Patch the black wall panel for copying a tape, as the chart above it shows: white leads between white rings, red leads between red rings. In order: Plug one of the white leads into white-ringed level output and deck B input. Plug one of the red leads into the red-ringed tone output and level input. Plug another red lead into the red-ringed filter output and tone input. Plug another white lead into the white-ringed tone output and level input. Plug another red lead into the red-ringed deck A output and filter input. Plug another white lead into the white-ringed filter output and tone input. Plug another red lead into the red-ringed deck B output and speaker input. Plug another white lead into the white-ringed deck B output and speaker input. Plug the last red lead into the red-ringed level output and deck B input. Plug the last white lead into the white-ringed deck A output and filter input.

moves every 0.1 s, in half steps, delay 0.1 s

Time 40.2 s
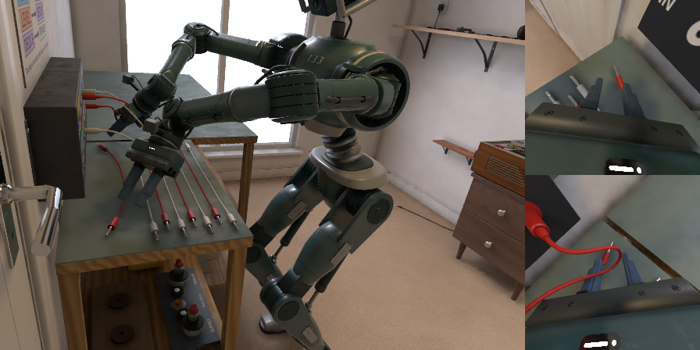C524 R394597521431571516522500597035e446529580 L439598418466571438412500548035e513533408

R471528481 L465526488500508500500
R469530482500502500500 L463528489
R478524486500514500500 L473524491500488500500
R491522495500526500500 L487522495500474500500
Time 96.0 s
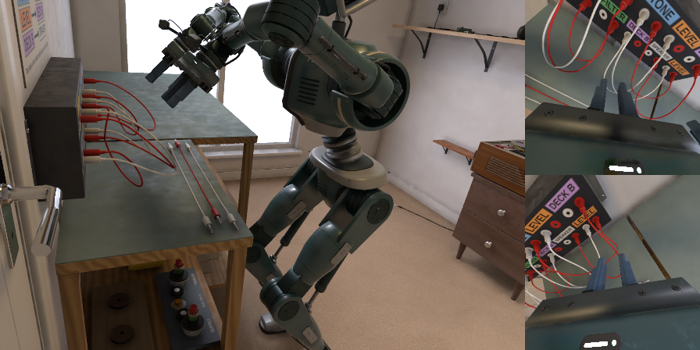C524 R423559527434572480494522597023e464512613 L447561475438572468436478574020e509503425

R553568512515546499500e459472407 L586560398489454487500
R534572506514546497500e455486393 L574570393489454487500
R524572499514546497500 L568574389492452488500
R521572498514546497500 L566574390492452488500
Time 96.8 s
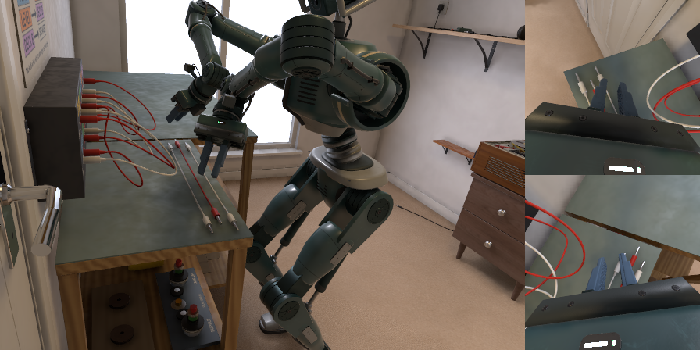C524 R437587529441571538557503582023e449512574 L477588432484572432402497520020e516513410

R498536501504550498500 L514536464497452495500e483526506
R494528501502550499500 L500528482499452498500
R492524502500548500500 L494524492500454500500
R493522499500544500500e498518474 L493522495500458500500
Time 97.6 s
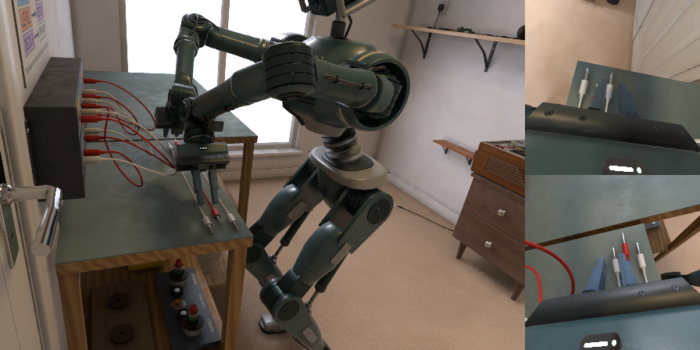C524 R436597529474570566593500537023e447522558 L478598424525571434406500465020e510524412

hold
hold
R501512502 L500512500
R501526502499502498500 L500524500
R501538502 L502536499
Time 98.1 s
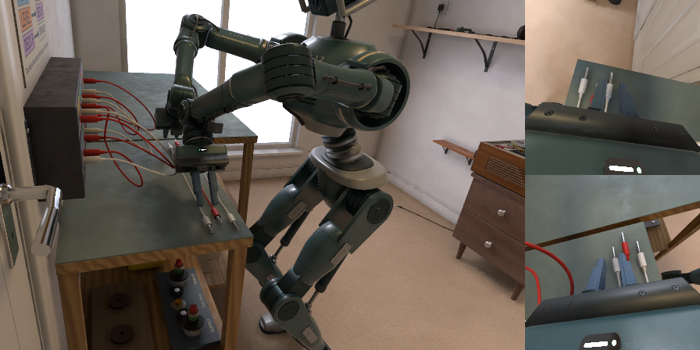C524 R436599530474571566593500536023e447523558 L478600424525571434407500464020e510524412

R500538500500500500500 L500540500
R501534502 L500536500
R500528500 L500528500
R500522500 L500520500
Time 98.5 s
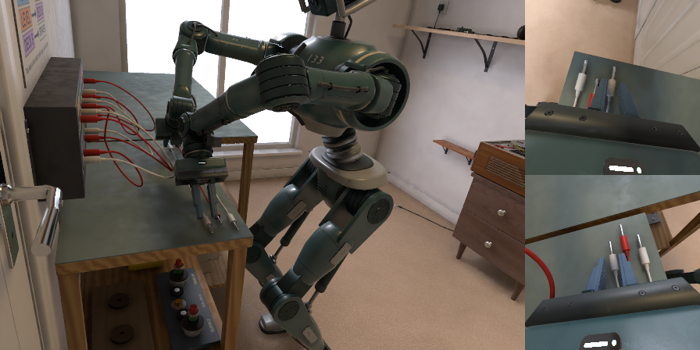C524 R436606530475571566593500536023e446527557 L478607424526571434407500464020e508529413

R500516500 L500516500
R500510500 L500510500
L500504500
hold
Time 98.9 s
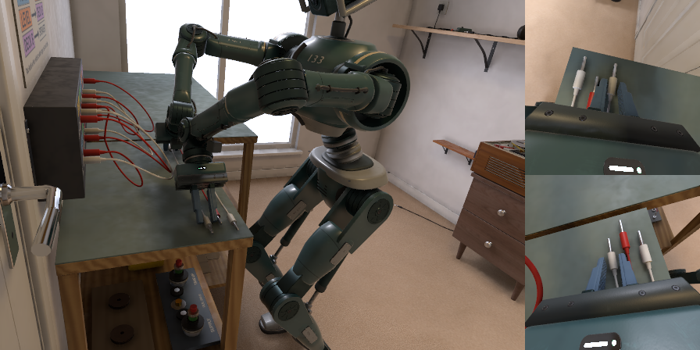C524 R436609530475571566593500536024e446530556 L478610424525571434407500464020e508531413

R500504500499500498477 L500504500500498500480
hold
hold
hold
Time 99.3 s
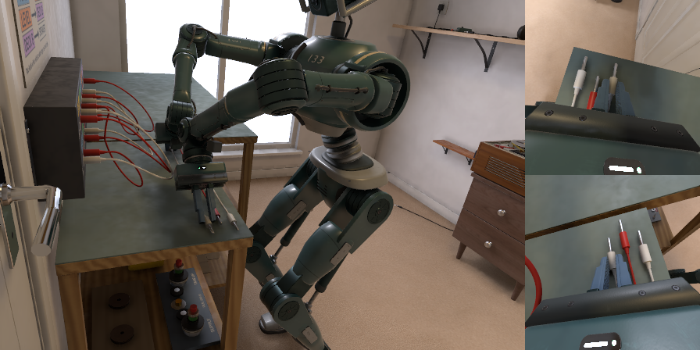C524 R436609530475571566593500536013e446530556 L478610424526570434407500463013e508531414

hold
R500504500500500500500
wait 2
R500496500 L499496498
R498486501500498500500 L499486498501502502500
R496472502500492500500 L499472498501508502500
R496464500500482500500 L497464499500516500500
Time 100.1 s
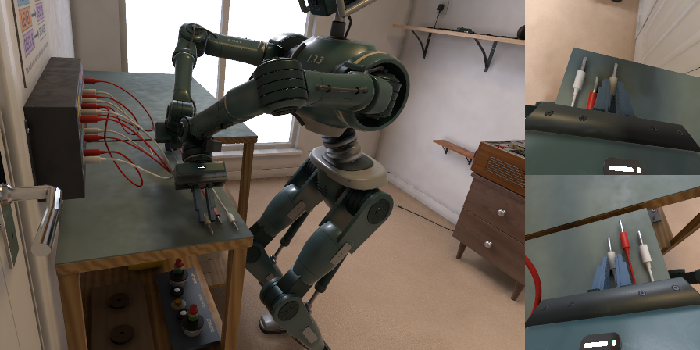C524 R436608530475571566593500536013e446529556 L478609424525571434407500464012e508530413

R494460496500468500500 L493462499499528498500
R492460493500458500500 L489460501500538500500
R493454486500452500500 L487454506500546500500
R496448478500448500500 L484448512500548500500
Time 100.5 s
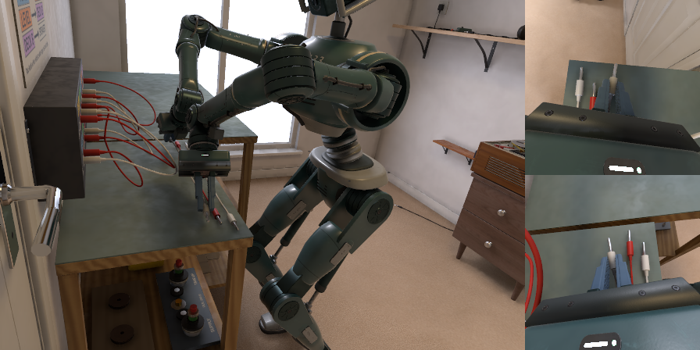C524 R434600529462571559584500555013e447522559 L477601424513571431402500482012e511524411

R498442474500448500500e514444520 L479442521500550500500
R500438473498448501500 L474438533501552502500
R500434478495448503500 L469434555503552505500
R499432485490450503500 L463432576506550508500
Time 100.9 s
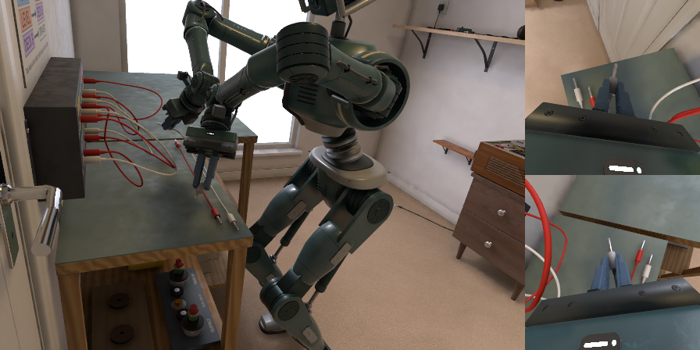C524 R434588524443571540558500582012e450511564 L472589429487571431402499518012e516514410

R498430492487452502500 L456428597507548510500e500454527
R496430497485452501500 L450428611511548513500e494456534
R494430496483452502500 L446428618511548513500
R488430493483454502500 L443432617511548513500
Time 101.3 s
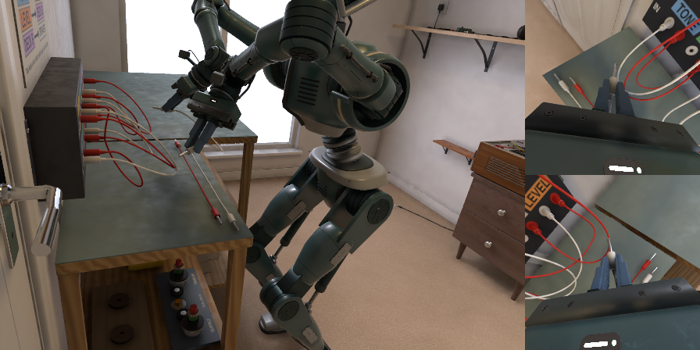C524 R434574522432573511525509596012e454503581 L464574448459572444414491551012e516505415

R465434484483454502500 L430444607511546514500
R440438473483454502500 L411458597513546514500
R412444465483456502500e519526562 L392474584512546512500
R398448459485458501500 L380484574511542513500
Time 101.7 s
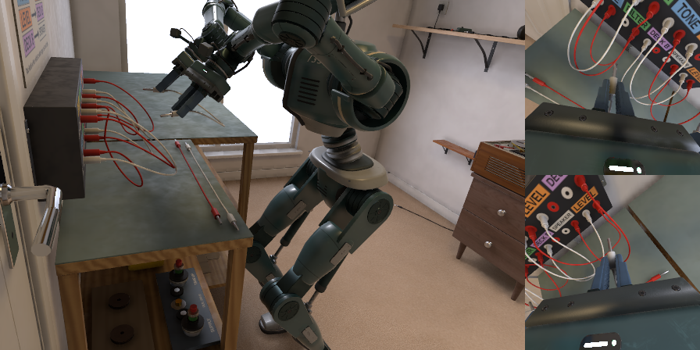C524 R427560518433572479492521597012e461505603 L450562470438571468437479575012e513502421

R402460459487464502500 L384500559510536511500
R415478463490472503500 L396516542507528510500
R440500467494484501500 L409534520505518506500
R460518473496492502500 L421550503
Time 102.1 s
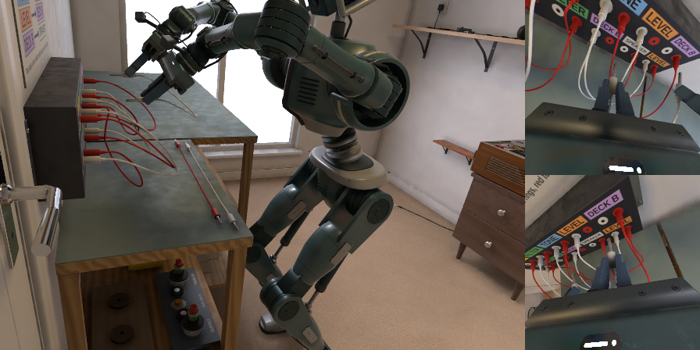C524 R408552510441568456467530590012e460510606 L426561484427568490460470587012e505509426

R473528476 L430558494
R477530480500500500500 L438558492
R481522485e489500478 L454546491
R488514490e495496485 L470532493500500500500
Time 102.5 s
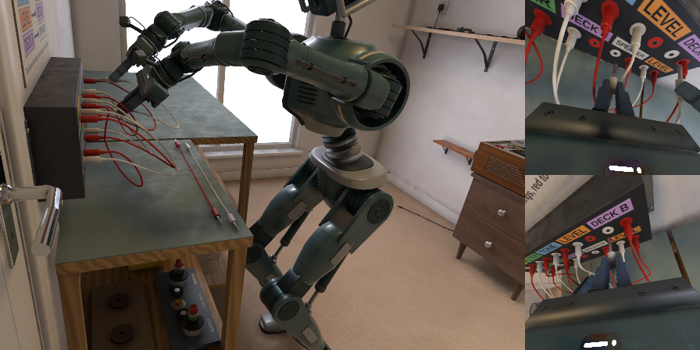C524 R400556505443567453464531588012e457512601 L412572485426567494464469588012e499518431

R496506495 L487516495
L496508497
hold
L499502498
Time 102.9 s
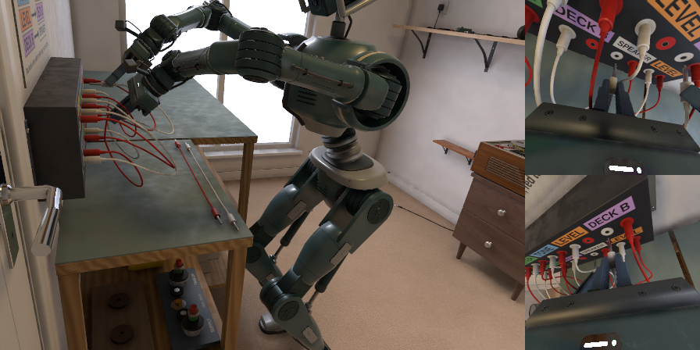C524 R399558504443567453464531588012e456511599 L408576484426567494464469588012e498521432

hold
hold
hold
R491500495 L490502494
R483500493 L481502489
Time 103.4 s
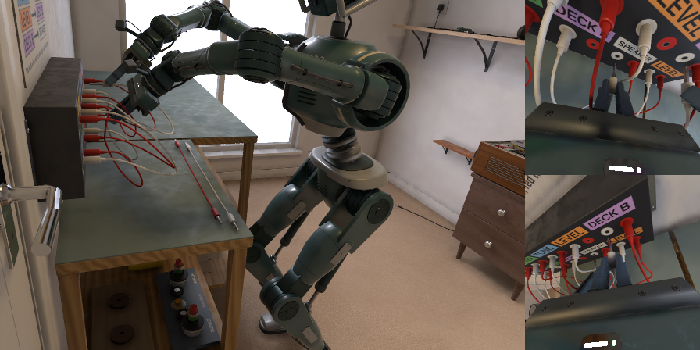C524 R399558504443567453464531588012e456511599 L408576484426567494464469588012e498521432

R480502490 L477502489
R480502492 L478502491
R478500491 L478500491
R475498490 L477500489
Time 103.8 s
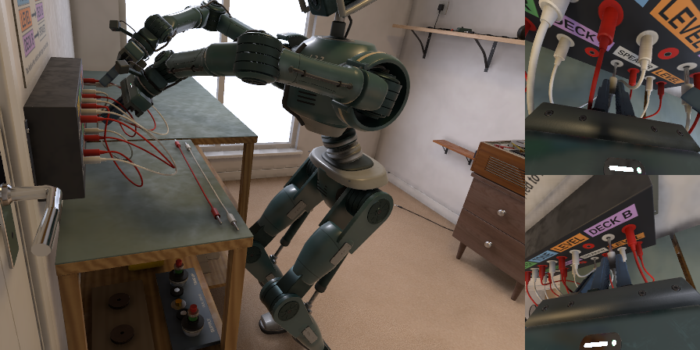C524 R395558502443567453464531588012e455512596 L403576482426567494464469588012e497523433

R472500489 L472502487
R471500490 L471502485
R467500487 L468502484
R465500488 L467502483
